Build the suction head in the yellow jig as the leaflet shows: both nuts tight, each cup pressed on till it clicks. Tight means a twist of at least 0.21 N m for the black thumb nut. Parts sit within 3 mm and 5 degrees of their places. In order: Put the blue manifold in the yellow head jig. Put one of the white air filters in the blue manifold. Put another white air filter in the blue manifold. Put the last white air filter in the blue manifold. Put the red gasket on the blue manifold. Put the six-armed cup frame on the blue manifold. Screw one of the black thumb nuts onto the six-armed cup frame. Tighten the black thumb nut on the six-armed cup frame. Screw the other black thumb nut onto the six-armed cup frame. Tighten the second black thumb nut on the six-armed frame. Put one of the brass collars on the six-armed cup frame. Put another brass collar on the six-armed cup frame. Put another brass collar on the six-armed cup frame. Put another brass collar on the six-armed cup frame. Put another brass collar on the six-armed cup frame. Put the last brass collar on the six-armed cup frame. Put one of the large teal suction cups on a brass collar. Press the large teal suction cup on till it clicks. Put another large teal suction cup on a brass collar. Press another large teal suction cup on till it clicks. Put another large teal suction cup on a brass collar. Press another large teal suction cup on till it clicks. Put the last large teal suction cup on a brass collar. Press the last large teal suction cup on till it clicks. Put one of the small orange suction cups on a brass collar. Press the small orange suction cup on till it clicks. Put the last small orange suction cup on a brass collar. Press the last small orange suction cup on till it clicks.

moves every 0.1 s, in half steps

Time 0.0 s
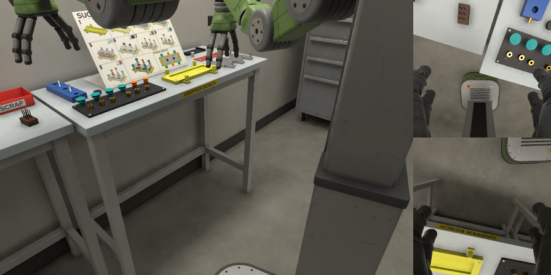C530 R512564500500600500454500411126t518426647i518574647m482574647r482426647e539529433 L394542447500600500546500589126t518574647i518426647m482426647r482574647e446495392

R501498496 L501498496
L506502485
L513510468
L522522444
L534532420
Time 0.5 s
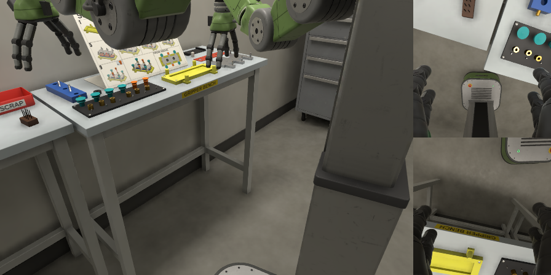C530 R512564500500600500454500411126t518426647i518574647m482574647r482426647e539529433 L397545440500600500546500589126t518574647i518426647m482426647r482574647e449500387

L541542402
L544548390
R501498498 L548550385
L548550383e565544413
L546548391e563536418
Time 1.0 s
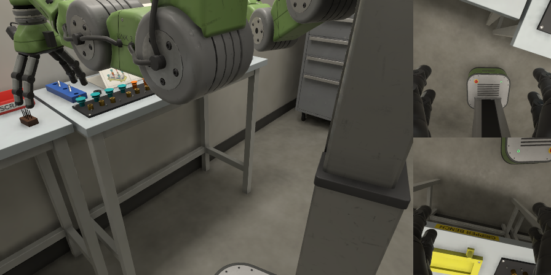C530 R512564500500600500454500411126t518426647i518574647m482574647r482426647e539529433 L409558412499600501546499589126t518574647i518426647m482426647r482574647e464516365

L541544402
L534536420
L524526440
L514516465
hold
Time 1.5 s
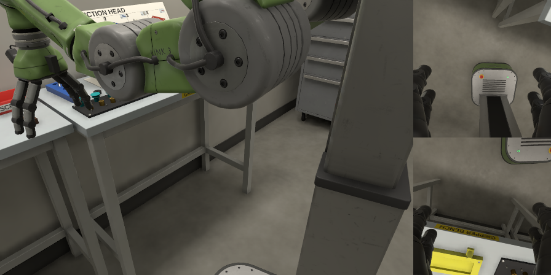C530 R512564500500600500454500411126t518426647i518574647m482574647r482426647e539529433 L416565396500600500546500589126t518574647i518426647m482426647r482574647e476523352

hold
hold
hold
hold
L503500497
L504500495
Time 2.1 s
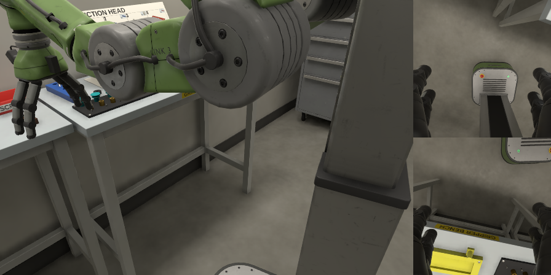C530 R512564500500600500454500411126t518426647i518574647m482574647r482426647e539529433 L416565396500600500546500589126t518574647i518426647m482426647r482574647e476522352

hold
L501498496
hold
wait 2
B502496499
B505489496
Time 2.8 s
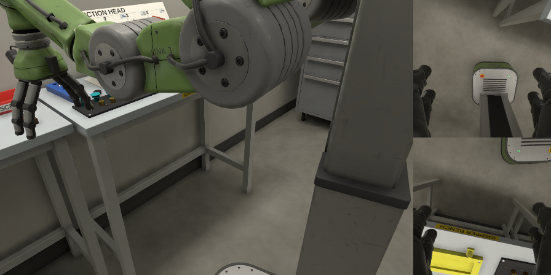C530 R512564500500600500454500411126t518426647i518574647m482574647r482426647e539529434 L416565396500600500546500589126t518574647i518426647m482426647r482574647e476522352

B509481493
B513473491
B517466489
B520460486
B522454484
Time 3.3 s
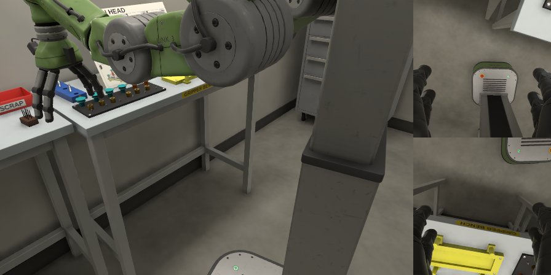C530 R517564517500600500451500413126t518426647i518574647m482574647r482426647e542529450 L417565417500600500549500587126t518574647i518426647m482426647r482574647e476522371

B525448483
B527444481
B528441480
B530437478
B531435478
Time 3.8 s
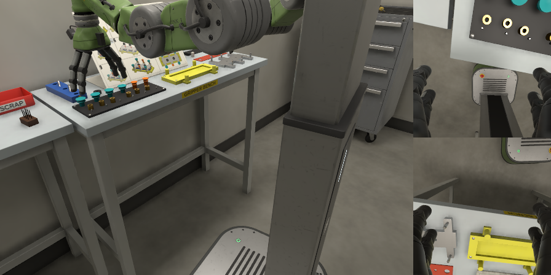C530 R529564551500600500445500416126t518426647i518574647m482574647r482426647e549529483 L422565458500600500555500584126t518574647i518426647m482426647r482574647e477522408

B531433477
B531433478
B532433478
B531436478
B530438478
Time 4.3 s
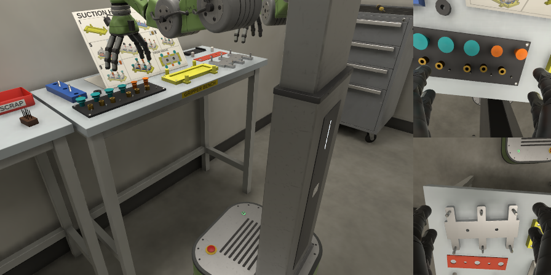C530 R546564590500600500438500421126t518426647i518574647m482574647r482426647e560529520 L432565506500600500562500579126t518574647i518426647m482426647r482574647e483522451

B528441480
B526445481
B524450483
B521456485
B518462487
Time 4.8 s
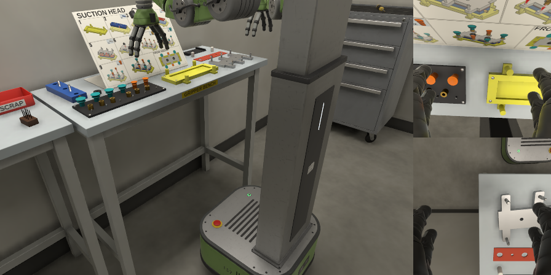C530 R562564620500600500433500426126t518426647i518574647m482574647r482426647e571529548 L443565544500600499567500574126t518574647i518426647m482426647r482574647e490522485

B515469489
B512476492
B508483495
B504491497
hold
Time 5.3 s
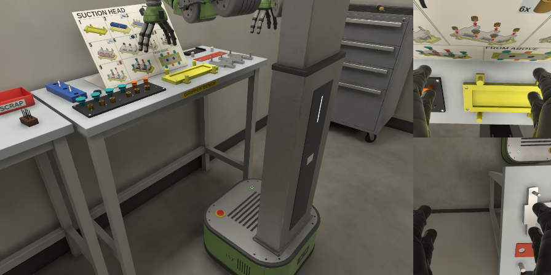C530 R569564632500600500431500427126t518426647i518574647m482574647r482426647e577529560 L448565559500600499569500573126t518574647i518426647m482426647r482574647e493522499

hold
hold
hold
hold
hold
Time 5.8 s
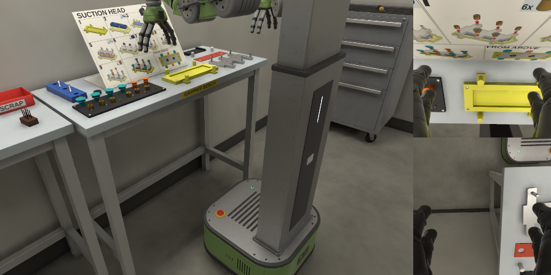C530 R569564632500600500431500427126t518426647i518574647m482574647r482426647e577529560 L448565558500600500569500573126t518574647i518426647m482426647r482574647e493522500

hold
hold
hold
R480498498500496500500t500503500i500498500m500498500r500502500 L487498480t500497500i500503500m500503500r500497500
R456498500500490500500t500508500i500492500m500492500r500508500 L471500463t500492500i500509500m500509500r500491500
